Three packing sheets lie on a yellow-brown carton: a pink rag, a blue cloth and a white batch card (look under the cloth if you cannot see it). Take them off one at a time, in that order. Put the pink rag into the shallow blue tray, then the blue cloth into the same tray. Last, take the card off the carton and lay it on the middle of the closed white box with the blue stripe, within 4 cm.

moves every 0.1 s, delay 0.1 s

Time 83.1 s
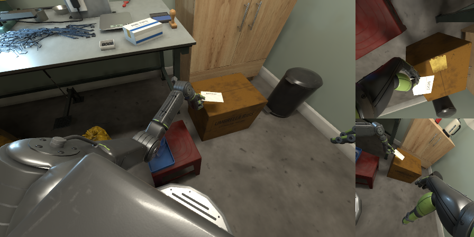C553 R595571275500600500506500600096t515488623i521606624m504606625r487607622l472604602e627545186 L535642395579529553525404516000t514456623i524448625m506447625r490458556l478458551e471613305

R499478500e500479500 L500479500e501479501
R499479500e500479499 L499480500e501479500
R499479500e500479499 L499479500e500478500
R499478500e500478500 L500478500e500478500
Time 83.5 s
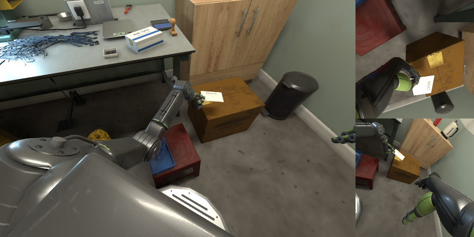C553 R593571276500600500506500600096t515488623i521606624m504606625r487607622l472604602e625545187 L534642396579529553525404516000t514456623i524448625m506447625r490458556l478458551e470614306

R499476500e500478500 L500476500e500478501
R499478500e500478500 L499478500t508467481m498520487e500479500
R499478500e500479500 L499478500e500479500
R499477500e500479500 L499478500e500479500
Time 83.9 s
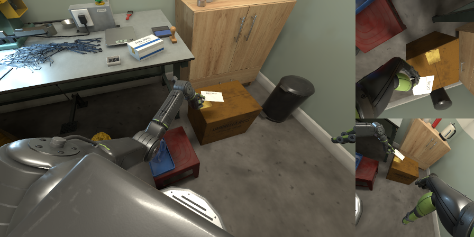C553 R592571273500600500508500600096t515488623i521606624m504606625r487607622l472604602e623545184 L534642393580529552525404516000t514456623i524448625m506447625r490458556l478458551e469614305

R499479500e500479500 L500479500e500479500
R499479500e500479500 L499479500e500479500
R499478500e500479500 L499479500e500479500
R499477500e500479500 L499478500e500479500
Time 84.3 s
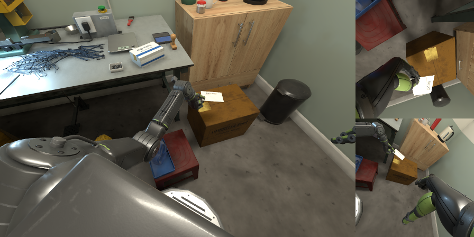C554 R594571274500600500506500600096t515488623i521606624m504606625r487607622l472604602e626546186 L534642394579529554525404516000t514456623i524448625m506447625r490458556l478458551e470614304

R499479500e500479500 L500479500e500479500
R499478500e500479500 L500478500e501479501
R499479500e500479500 L499479500e500479500
R499478500e500479500 L499478500e500479500
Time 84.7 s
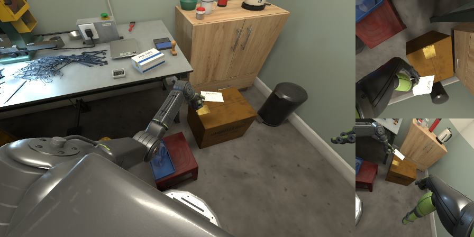C554 R594572269500600500511500599096t515488623i521606624m504606625r487607622l472604602e622547179 L539643392581530550525404515000t514456623i524448625m506447625r490458556l478458551e472615305

R499478500e500479500 L499479500e500479500
R499481500e500480499 L499481500t509467482r500499500e500479500
R499486500e499482498 L499486500e500481500
R498491500e499488498 L499491499e500488500
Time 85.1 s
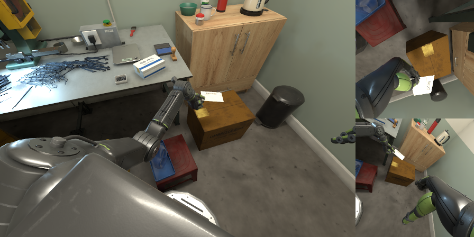C553 R593571276500600500506500600096t515488623i521606624m504606625r487607622l472604602e626545188 L533642396579529554525404516000t514456623i524448625m506447625r490458556l478458551e469613305

hold
hold
R499498499
hold
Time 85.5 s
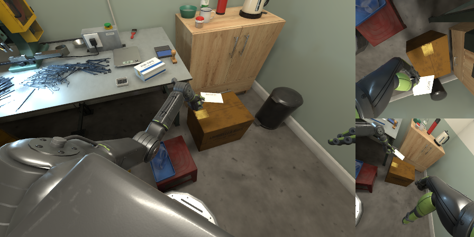C554 R596577276500600500506500600096t515488623i521606624m504606625r487607622l472604602e628550187 L536648395579530554525404516000t515456623i524448625m506447625r490457556l478458551e472618305

hold
L499487500
L499474500
L499460501
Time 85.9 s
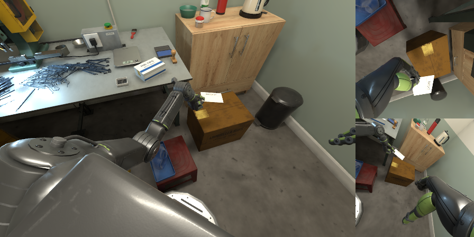C554 R596576276500600500506500600096t515488623i521606624m504606625r487607622l472604602e628549187 L536646395579530554525404516000t515456623i524448625m506447625r490457556l478458551e473617306

L499452501m498521486
L499448501500500499500
L499448500
L498450500e503486516
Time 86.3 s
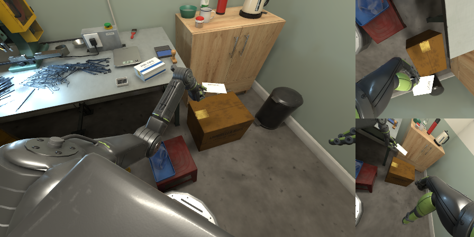C554 R596576276500600500506500600096t515488623i521606624m504606625r487607622l472604602e628549187 L536627396579529554524404516000t515457623i524448625m506447625r490457556l478458551e474614309

L496453501
L491459502501499499500
L486466503501497499500
L480475505500491499500
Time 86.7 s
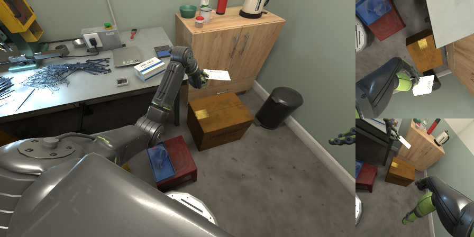C554 R596576276500600500506500600096t515488623i521606624m504606625r487607622l472604602e628549187 L534607396579528554523404516000t515457623i524448625m506447625r490457556l478458551e476608316

L476482506500485499500
L471490506501482500500
L466496507501481500500
L464499508500481500500
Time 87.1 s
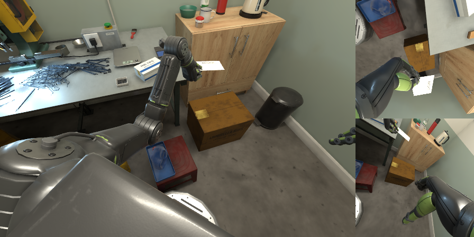C554 R596576276500600500506500600096t515488623i521606624m504606625r487607622l472604602e628549187 L524599399567527569519404519000t515457623i524448625m506447625r490457556l478458551e475608316

L464499509500481500500e503505493
L464499509501481500500t510467482e513504491
L466499508501481499500e517502490
L465500509501481500500e518500492
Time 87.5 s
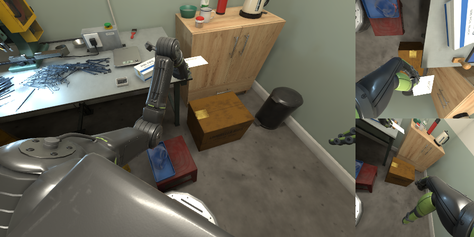C554 R596576276500600500506500600096t515488623i521606624m504606625r487607622l472604602e629550187 L508599403546527585513404523000t515457623i524448625m506447625r490457556l478458551e476610314

L465499509500481500500e519497494
L465500509500481500500e520495496
L465499510501481500500e521492497
L465499510501481500500e522489498
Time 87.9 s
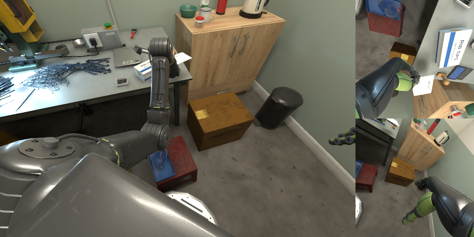C554 R596576276500600500506500600096t515488623i521606624m504606625r487607622l472604602e628549187 L492599407521526594506403525000t515457624i524448625m506447625r490457556l478458551e484609311

L465499510500481500500e524485500
L465499510500481500500e525481502
L467499510500482500500e525477503
L474499508500485500500e521478503
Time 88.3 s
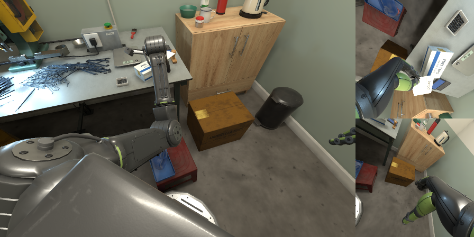C554 R596576276500600500506500600096t515488623i521606624m504606625r487607622l472604602e628549187 L476599411494525597498403525000t515457624i524448625m506447625r490457556l478458551e493603311

L482500505500489500500e516482502
L490500502e509490501
hold
hold
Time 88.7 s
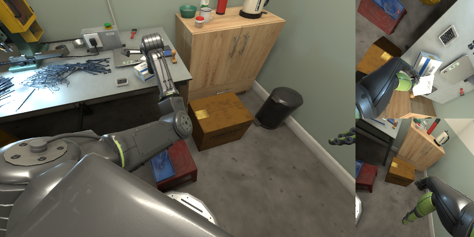C554 R596576276500600500506500600096t515488623i521606624m504606625r487607622l472604602e628550187 L467599414479525594494403525000t515457624i524448625m506447625r490457556l478458551e500596313

hold
Lt510468482i494521489m498521485
hold
L499498500
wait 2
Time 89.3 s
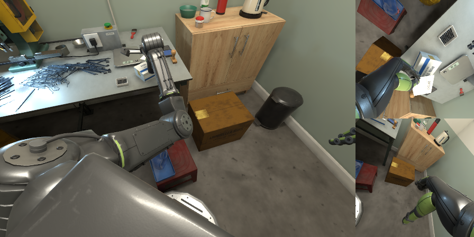C554 R596576276500600500506500600096t515488623i521606624m504606625r487607622l472604602e628549187 L467599414479525594494403525000t515457624i524448625m506447625r490457556l478458551e500595313

L498499499
hold
L499501500
L499505500
L499511501501499501500
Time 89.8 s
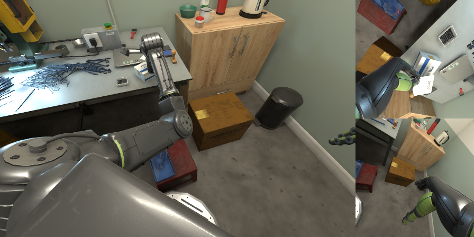C554 R596576276500600500506500600096t515488623i521606624m504606625r487607622l472604602e628549187 L467599414479525594494403525000t515457624i524448625m506447625r490457556l478458551e500595313

L500517501e504504494
L500521502e505502493
L500521502e504502494
L499519501e503502495
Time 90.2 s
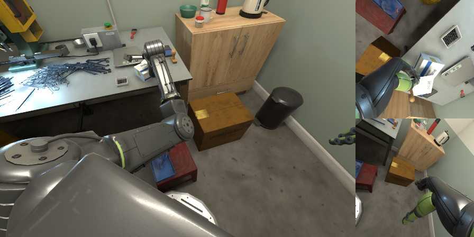C554 R596576276500600500506500600096t515488623i521606624m504606625r487607622l472604602e628549187 L467605414478524594495403524000t515457624i524448625m506447625r490457556l478458551e501597311

L499516500e502503496
L499511500e501503497
L499510499e501502497
L499509500
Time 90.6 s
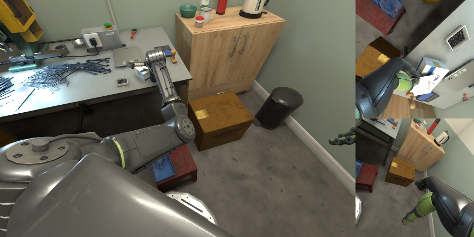C554 R596576276500600500506500600096t515488623i521606624m504606625r487607622l472604602e628550187 L467613415478524594495403524000t515457624i524448625m506447625r490457556l478458551e502598309

L499507500
L498508500t507475488i495515493m498516490
L498506500t503491497i498505498m499506497
Lt499501500i499499500m500498500
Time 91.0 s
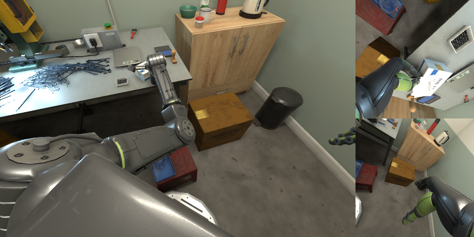C554 R596576276500600500506500600096t515488623i521606624m504606625r487607622l472604602e628549187 L467616415478524595495403523000t516458624i526449625m507448625r490457556l478458551e502599308

Lt499502499i498496500m500496500
Lt500504500i500495500m500495500
L499500500t500514499i501485500m500486499r500502503l501502502
Lt499516500i500487500m500487500r500501503l500501503
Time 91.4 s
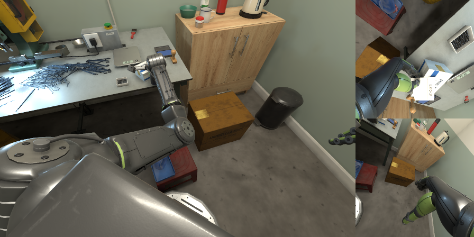C554 R596576276500600500506500600096t515488623i521606624m504606625r487607622l472604602e628549187 L467617415478524594495403524001t516461624i525446625m507444625r490457556l478458551e502599308

Lt499510500i499491500m500493500r500502506l501502505
Lt500502501i498498500r500501505l500501503
Li499500500r500500504
Lr500500502l500500502
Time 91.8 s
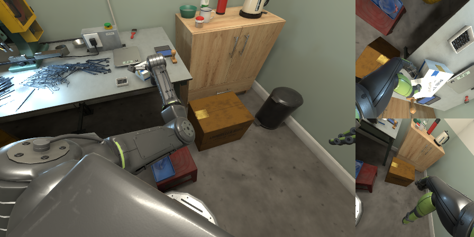C554 R596576276500600500506500600096t515488623i521606624m504606625r487607622l472604602e628549187 L467617415478524594495403524027t515474624i524433625m507433625r490459562l478460556e502599308

Lr500500502
Lr500500502
Lr500500502l501500502
hold
L499499499
L499499494500503500500
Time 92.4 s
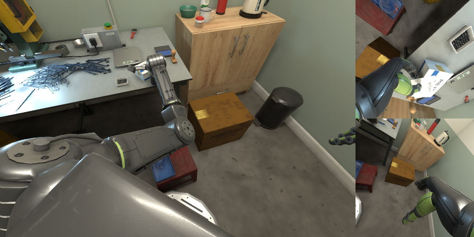C554 R596576276500600500506500600096t515488623i521606624m504606625r487607622l472604602e628549187 L467617415478524594495403524025t515473625i524433625m506433625r490459566l479461559e502599308

L500499488500507500500e498510491
L501499483500512499500e494517488
L501498479500515499500e489520487
L501494480500516499500e486520490
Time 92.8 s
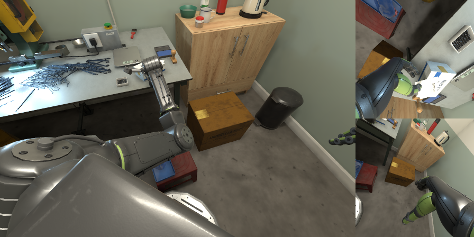C554 R596576276500600500506500600096t515488623i521606624m504606625r487607622l472604602e628549187 L468616409490525596497403524025t515473625i524433625m506433625r490459566l479461559e501603305

L501490483500516500500e482517494
L500487485500517500500e479516498
L500485485500517500500e477514501
L500486485500516500500e476513503
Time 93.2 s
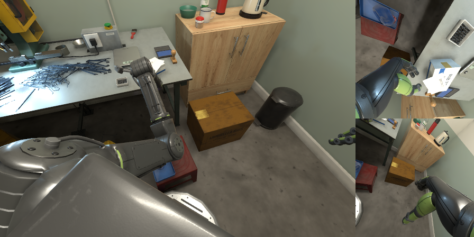C554 R596576276500600500506500600096t515488623i521606624m504606625r487607622l472604602e628549187 L470612402514525596504403524025t515473625i524433625m506433625r490459566l479461559e494611301

L500486486500516500500e476510504
L500489490500513499500e479507505
L499492493500509499500e485505504
L499496496e492503502
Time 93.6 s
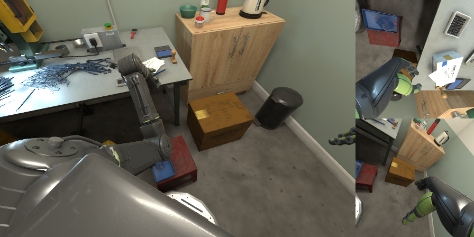C554 R596576276500600500506500600096t515488623i521606624m504606625r487607622l472604602e629549187 L471607396533525591508403523025t515473625i524433625m506433625r490459566l479461559e484615303

hold
L500499500500501500500
hold
L499500500500500500500
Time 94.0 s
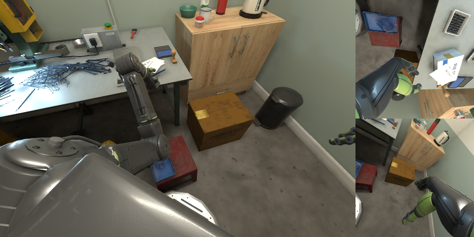C554 R596576276500600500506500600096t515488623i521606624m504606625r487607622l472604602e629549187 L472606395536525590509403523025t515473625i524433625m506433625r490459566l479461559e482616303

hold
hold
hold
hold
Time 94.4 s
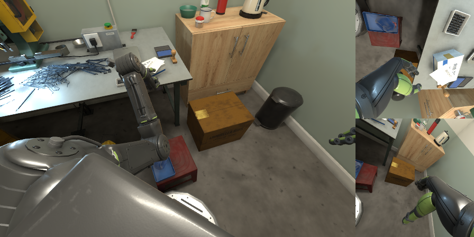C554 R596576276500600500506500600096t515488623i521606624m504606625r487607622l472604602e629549187 L472606395535525590509403523025t515473625i524433625m506433625r490459566l479461559e482616303

hold
hold
hold
hold
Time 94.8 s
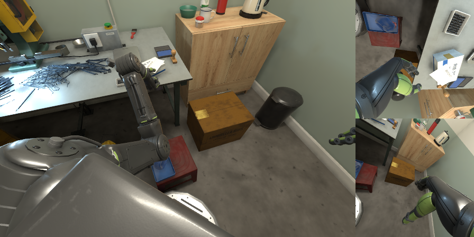C554 R596576276500600500506500600096t515488623i521606624m504606625r487607622l472604602e629549187 L472606395535525590509403523025t515473625i524433625m506433625r490459566l479461559e482616303

done
